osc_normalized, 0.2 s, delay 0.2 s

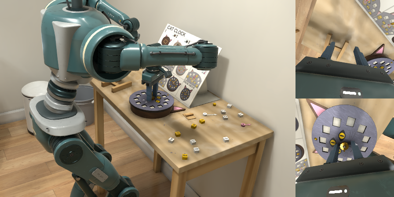R 334 -43 841, 0 -1 -100, -89 -45 0, 39. L 367 214 879, -1 0 -100, 42 -91 0, 60. Base. Camera -382 -1105 1519, 48 74 -47, 85 -53 4

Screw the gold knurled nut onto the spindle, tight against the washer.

[-0.002, -0.001, -0.003, -0.009, 0.008, 0.677, 0.29, 0.000, 0.000, 0.000, 0.000, 0.000, 0.000, -0.09, 0.000, 0.000, 0.000]
